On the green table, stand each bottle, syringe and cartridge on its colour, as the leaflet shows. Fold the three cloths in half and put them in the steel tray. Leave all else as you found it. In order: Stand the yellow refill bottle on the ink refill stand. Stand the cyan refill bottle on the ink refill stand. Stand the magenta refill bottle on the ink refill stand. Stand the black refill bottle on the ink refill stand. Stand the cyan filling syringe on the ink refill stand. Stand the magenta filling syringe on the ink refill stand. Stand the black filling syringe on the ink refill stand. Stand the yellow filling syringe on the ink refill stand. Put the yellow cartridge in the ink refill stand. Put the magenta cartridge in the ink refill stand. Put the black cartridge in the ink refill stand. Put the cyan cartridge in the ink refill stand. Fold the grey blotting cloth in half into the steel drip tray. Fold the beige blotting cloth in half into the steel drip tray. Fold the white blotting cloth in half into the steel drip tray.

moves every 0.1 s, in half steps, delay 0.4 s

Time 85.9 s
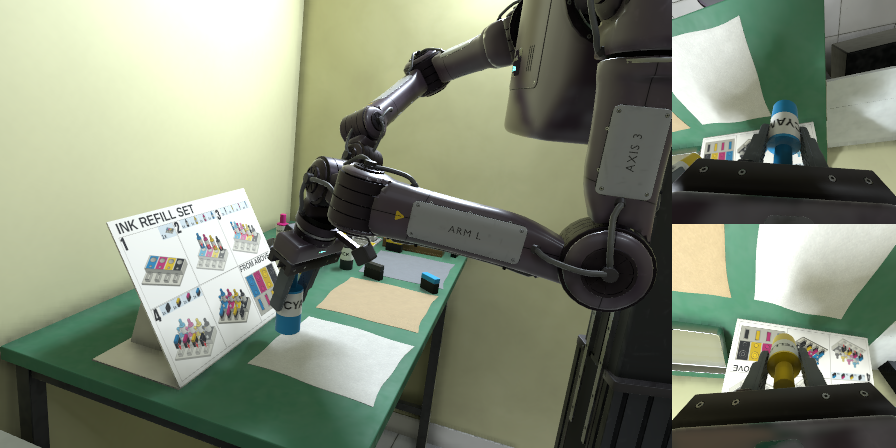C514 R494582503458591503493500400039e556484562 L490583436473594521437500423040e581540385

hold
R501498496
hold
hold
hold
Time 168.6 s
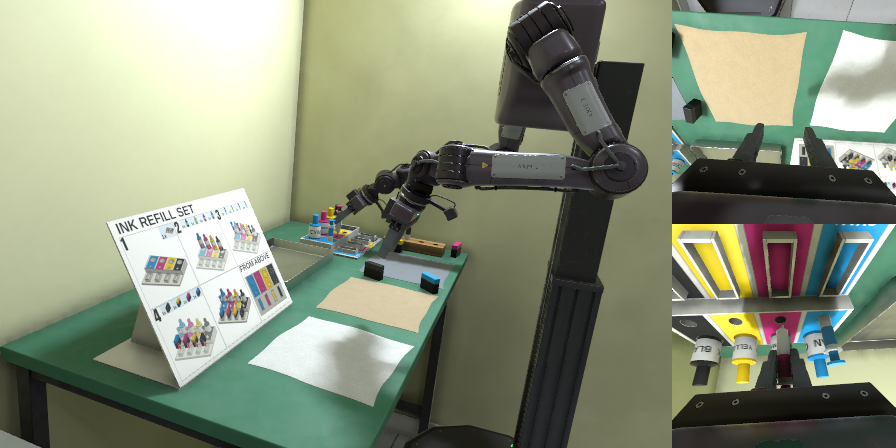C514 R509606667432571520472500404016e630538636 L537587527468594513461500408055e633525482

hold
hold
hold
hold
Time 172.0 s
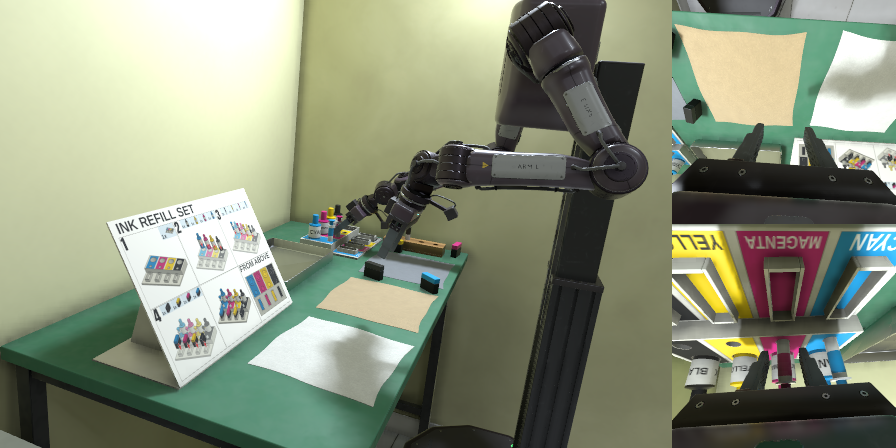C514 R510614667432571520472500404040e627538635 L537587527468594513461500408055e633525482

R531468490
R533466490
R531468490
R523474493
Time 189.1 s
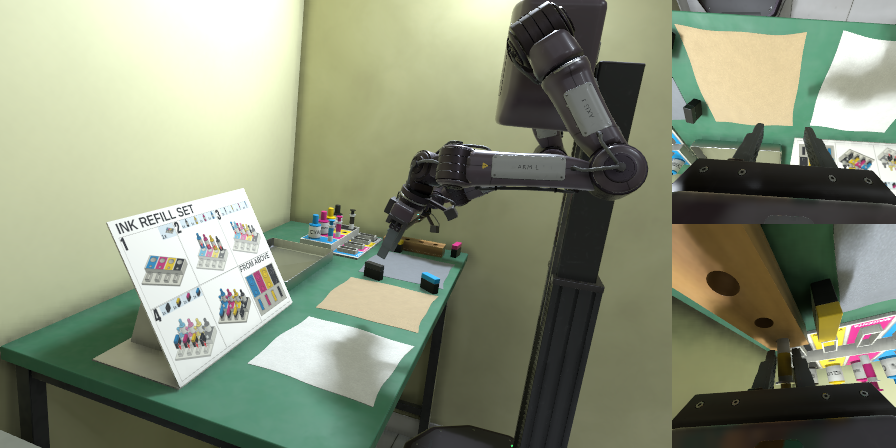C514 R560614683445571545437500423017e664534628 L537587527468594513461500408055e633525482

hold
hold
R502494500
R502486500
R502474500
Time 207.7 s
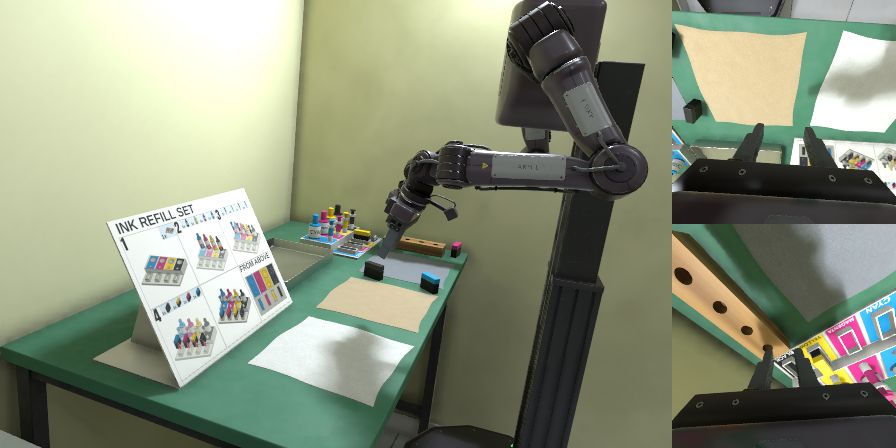C514 R562607671483595526416500446028e658536631 L537587527468594513461500408055e633525482

R553500491500534500500
R553498489500534500500
R553498489500532498500
R553498489500532498500
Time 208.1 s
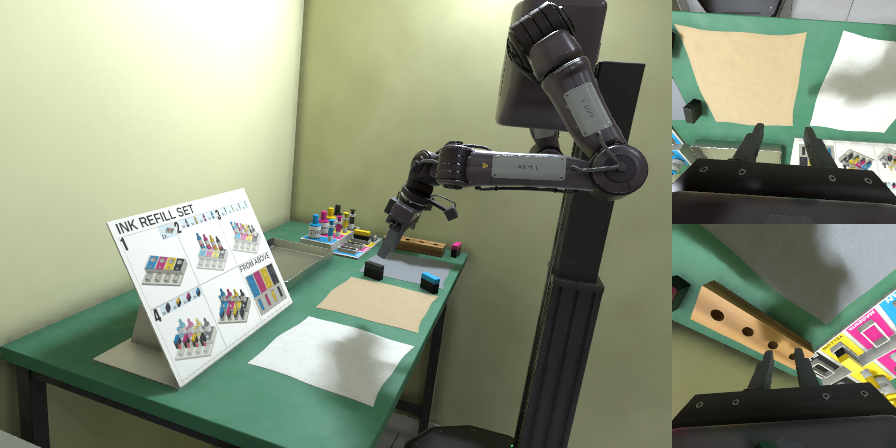C514 R574606669490595529405499469028e665533631 L537587527468594513461500408055e633525482

R553498489500532500500
R553498489500532500500
R553500491500534500500
R554502495502532500500
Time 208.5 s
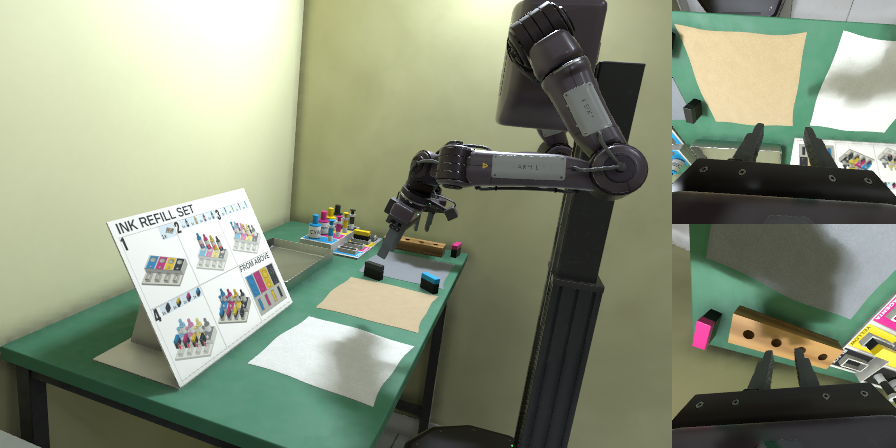C514 R585606667498595531400500494028e671530630 L537587527468594513461500408055e633525482

R554504497502530500500
R553508502500528500500
R553512508500524500500
R550514510500522500500
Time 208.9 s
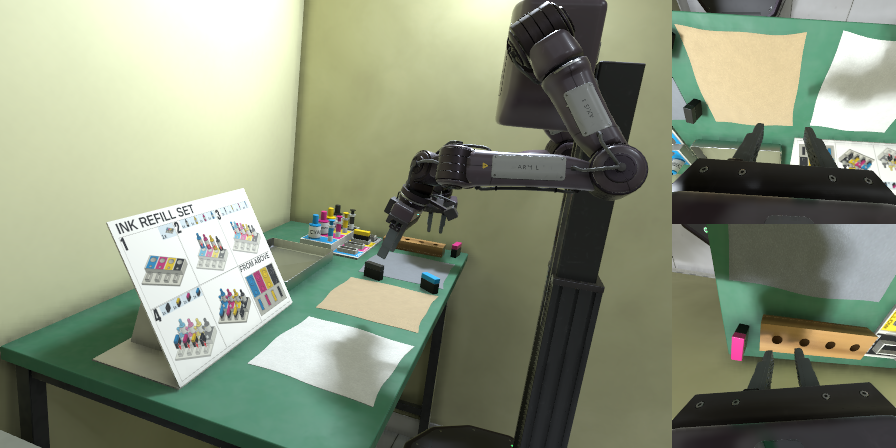C514 R597606665506595530402500520028e676527628 L537587527468594513461500408055e633525482

R545512509500520498500
R535510508500514498500
R523506505500508500500
R514502502500506500500
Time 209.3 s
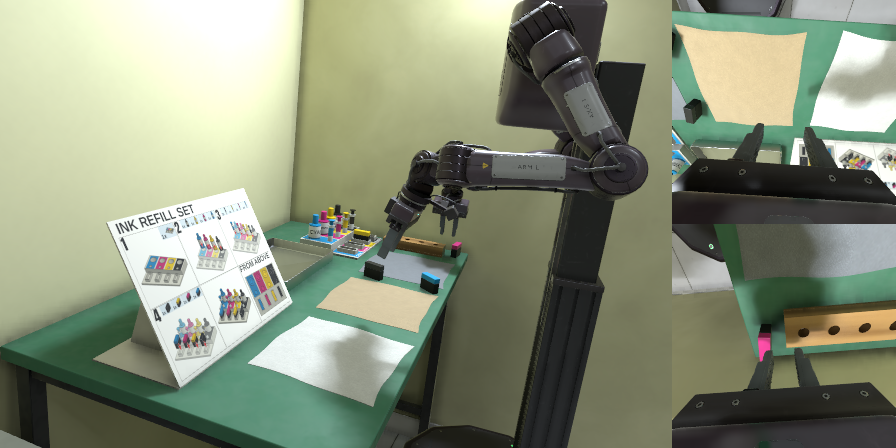C514 R608608666512595529408499539028e679526620 L537587527468594513461500408055e633525482

hold
hold
R500500500
hold
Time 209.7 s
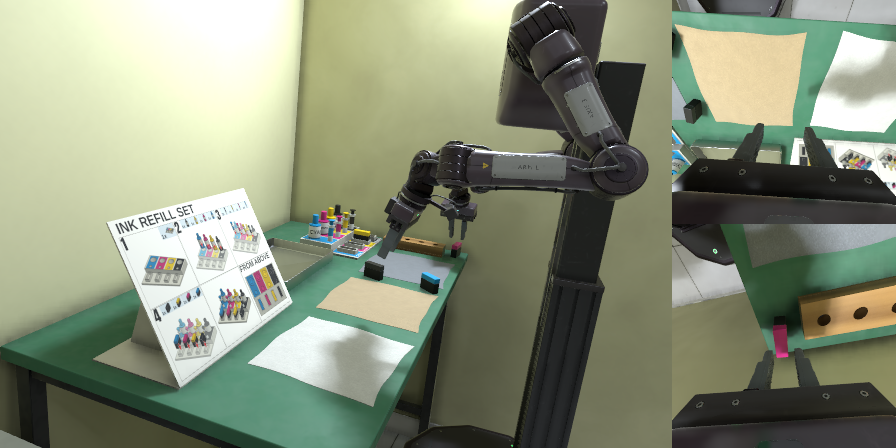C514 R615610667515595527412500548028e680525615 L537587527468594513461500408055e633525482

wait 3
R500500500
hold
R500500500
hold
hold
R502504500
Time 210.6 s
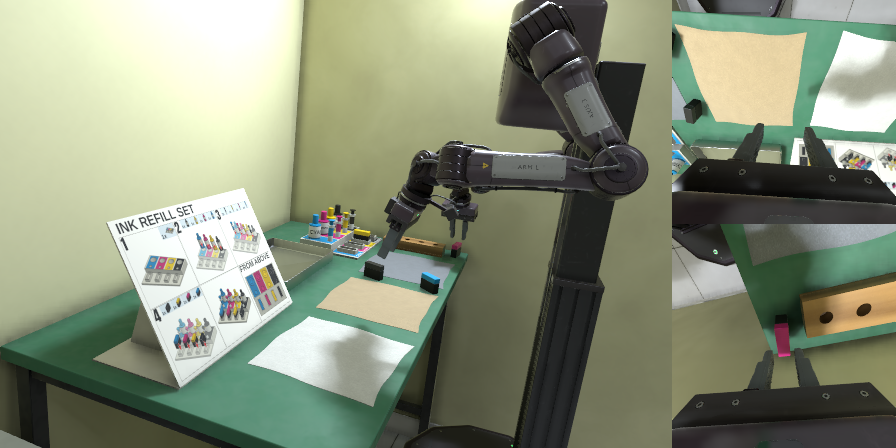C514 R615610667515595527413500549028e679526615 L537587527468594513461500408055e633525482

R502508500
R502514500
R502520500
R502524500
R502526500
R500524500
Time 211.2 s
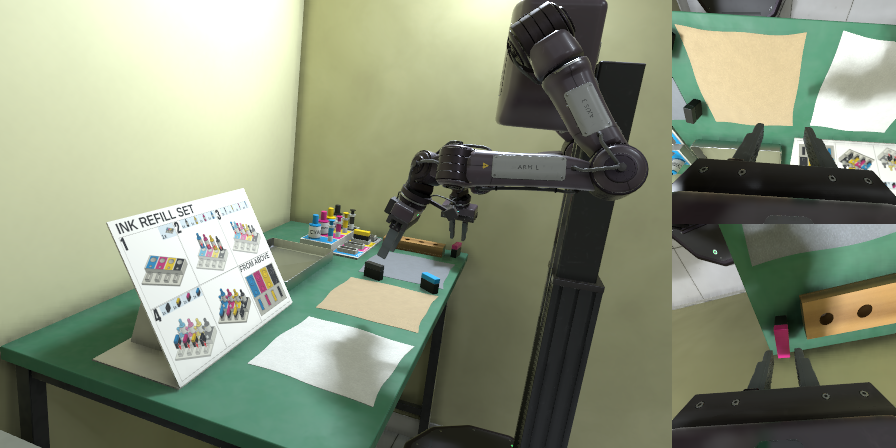C514 R615612667515595527413500549028e678526615 L537587527468594513461500408055e633525482

R502522500e496502497
R502516500e498502498
R502510500e500502498
hold
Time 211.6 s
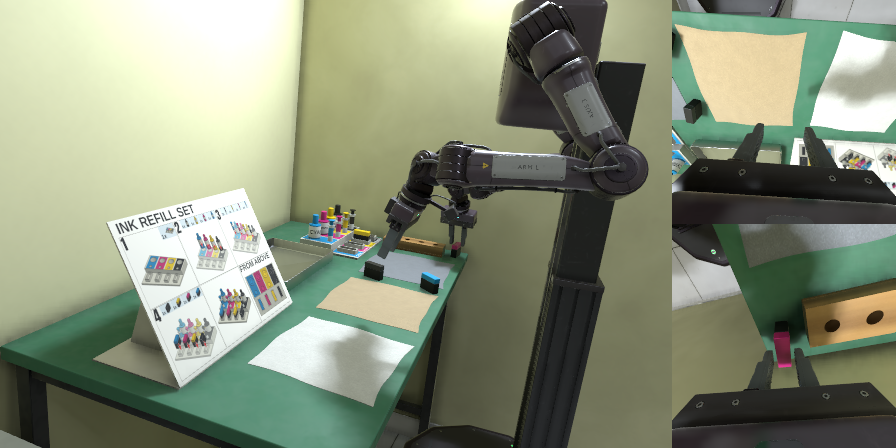C514 R615617667515595527413500549028e676528613 L537587527468594513461500408055e633525482

hold
hold
R500500500500500502495
hold
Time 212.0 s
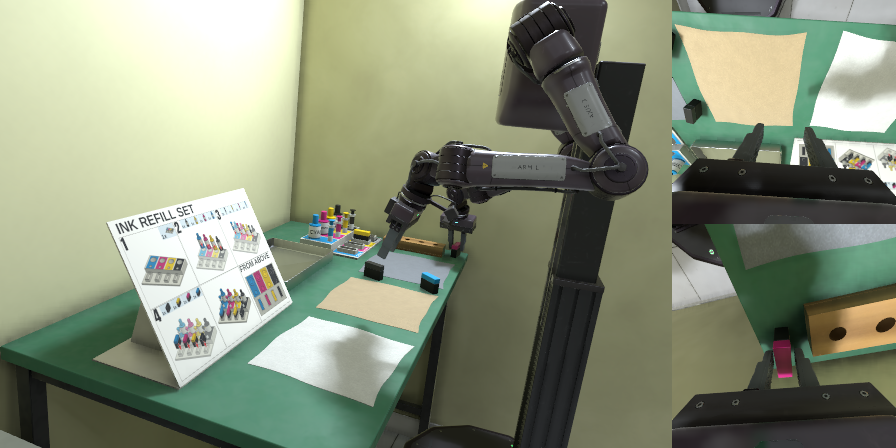C514 R616621667515595527413500549028e675528613 L537587527468594513461500408055e633525482

R502498500500500500495
R502498500
R500500500500500500495
hold
R502500500500500500495
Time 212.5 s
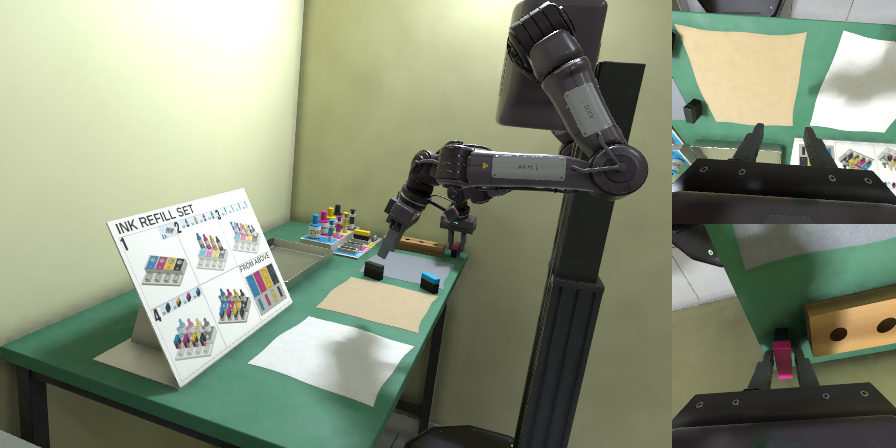C514 R615621667515595527413499549028e675528612 L537587527468594513461500408055e633525483

hold
R502498500500500500495
hold
R500500500500500500495
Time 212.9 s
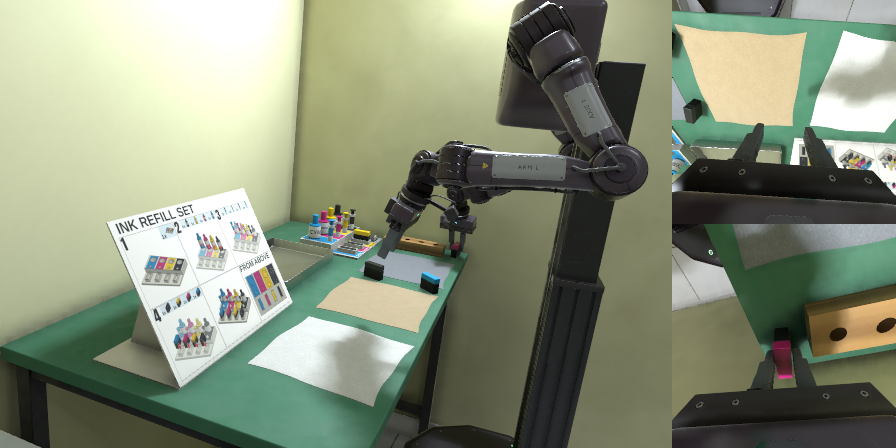C514 R615621667515595527413500549020e675528613 L537587527468594513461500408055e633525483

hold
R500500500500500500504
hold
hold
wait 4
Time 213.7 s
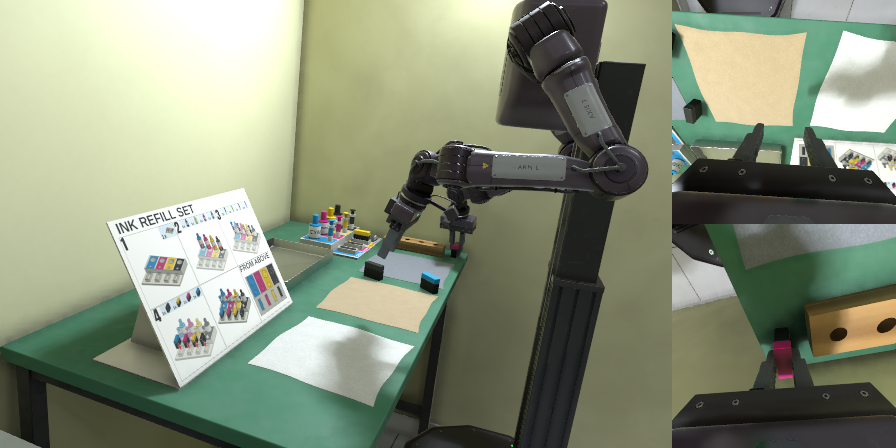C514 R615621667515595527413500549019e675528613 L537587527468594513461500408055e633525483

R502492500
R502480500
R502468500
R500456498500498500500
R496454497500496500500
R489460495500492500500
R477472493500484500500
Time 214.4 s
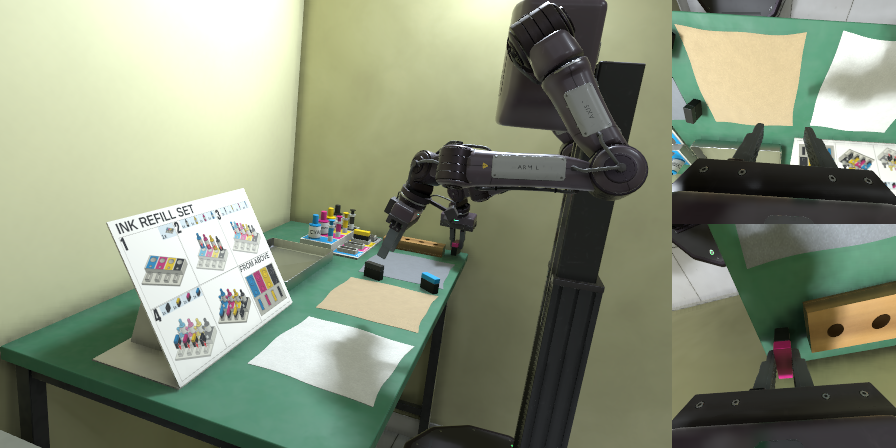C514 R615617667515595527413500549019e677527613 L537587527468594513461500408055e633525483

R466482488500476500500
R458490485500470500500
R454494484500468500500
R451494482500468500500
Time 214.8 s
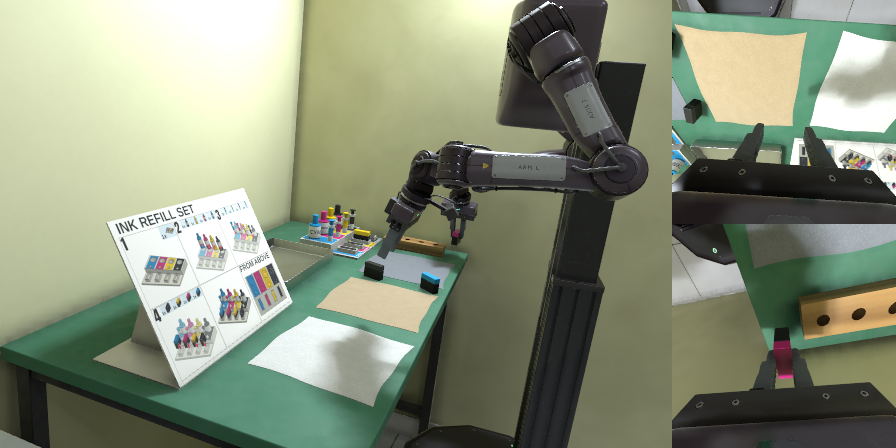C514 R612608666513595528409500542019e681525618 L538587527468594513461500408055e633525483

R453494482500468500500
R453496482500468500500
R453496480500468500500
R453494482498468502500
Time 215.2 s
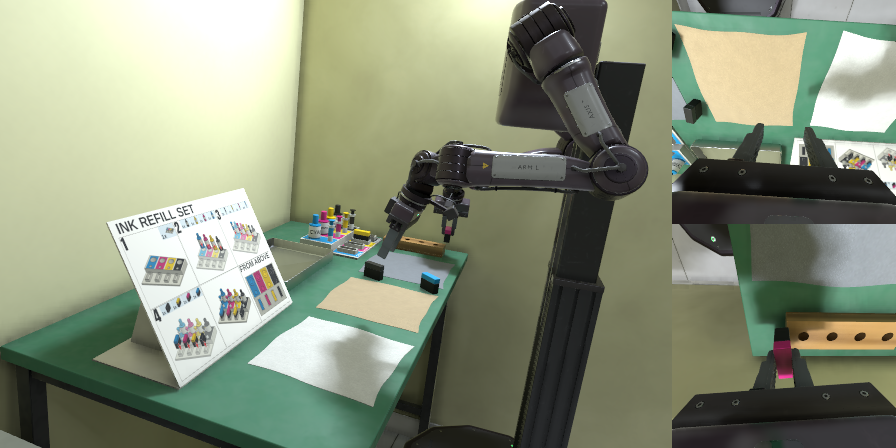C514 R602606663506595531402500520019e680525627 L537587527468594513461500408055e633525483

R453494482498466502500
R451494482500466500500
R452496486500468500500
R450498490500468500500
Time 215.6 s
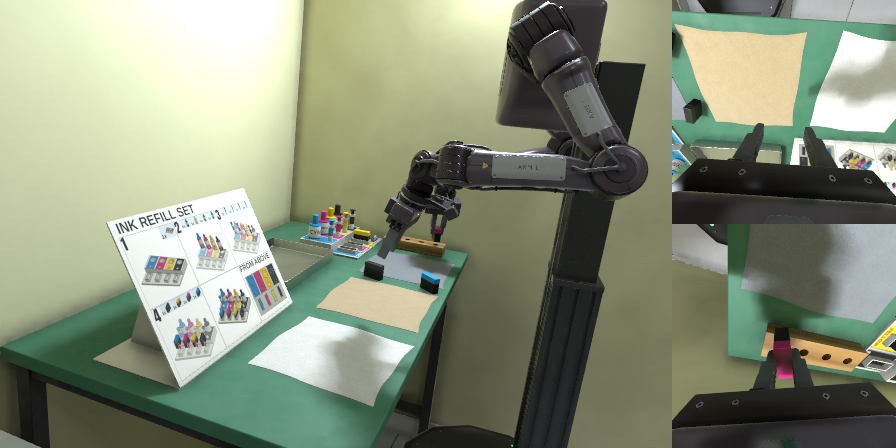C514 R592606659498595531400500495019e676527633 L537587527468594513461500408055e633525483

R451500494500468500500
R451500498500468500500e477512497
R449498498498468502500e477512495
R451500498498468502500e475514493
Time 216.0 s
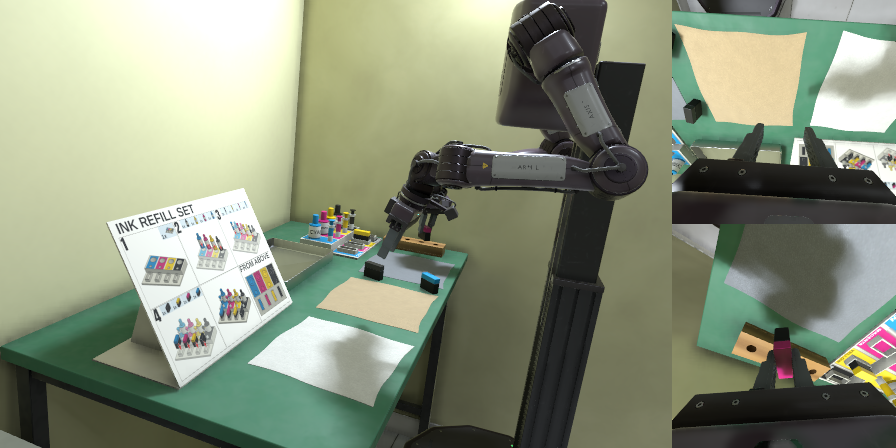C514 R580605656491595530405500469019e672529636 L537587527468594513461500408055e633525483

R451500498500468500500e471516492
R451500496500468500500e469516490
R449500498500466502500e467514492
R451500498500466500500e465514494
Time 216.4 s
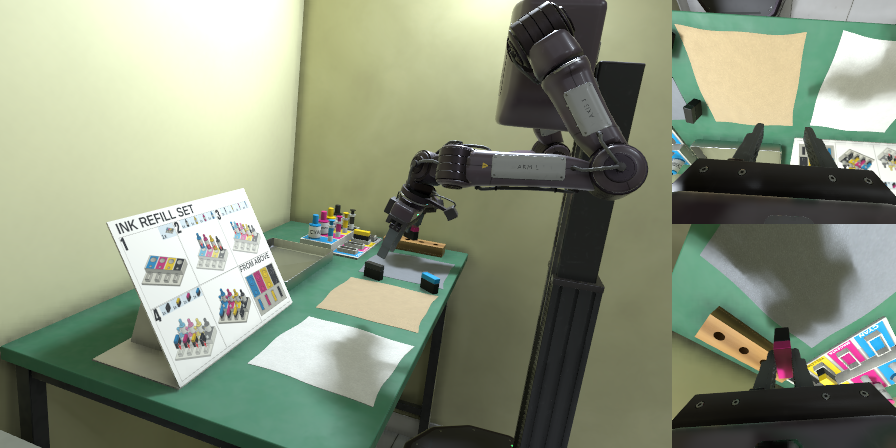C514 R569605655483595526415500447019e666532636 L537587527468594513461500408055e633525482

R451498498500468500500e463514496
R451498498500468500500e461512497
R451500498498468500500e457510497
R450502500498470502500e454510500
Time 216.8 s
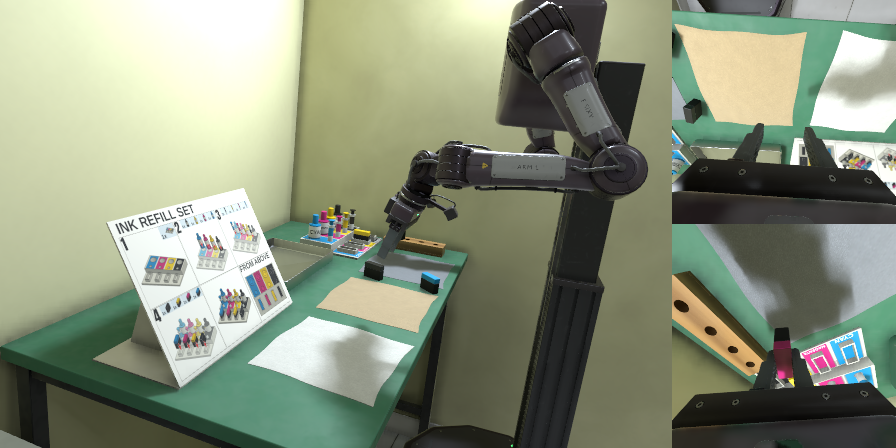C514 R558606655478595521432500427019e658535634 L537587527468594513461500408055e633525482

R444504505500474502500e448510502
R437508514500480500500e436508508
R434512520500486500500
R436518522500492500500
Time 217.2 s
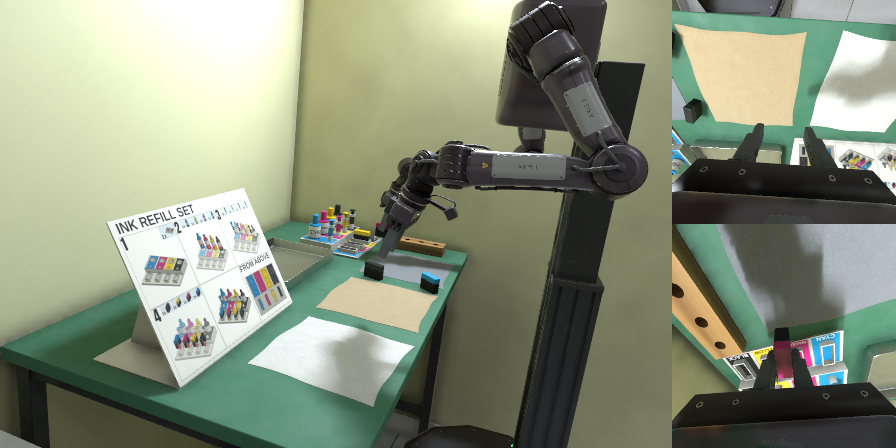C514 R546606654473595514452499413019e649538634 L537587527468594513461500408055e633525482

R446520521500496500500
R465520514500496502500
R487518508
R498512502
